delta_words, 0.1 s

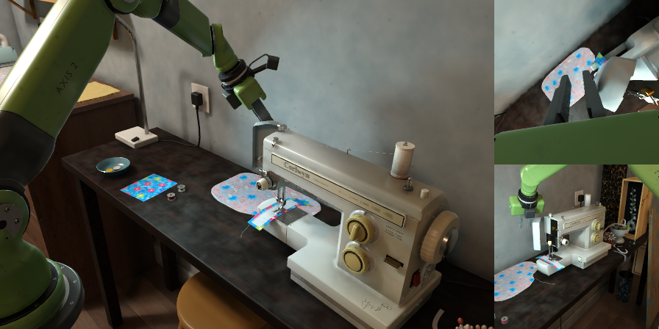R 51 347 852, 52 84 18, 33 0 -94, 22. Camera 577, 0 46 89, 100 0 0

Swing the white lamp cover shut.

R left 20 near 17 tipnear 1 ccw 1 tipleft 1
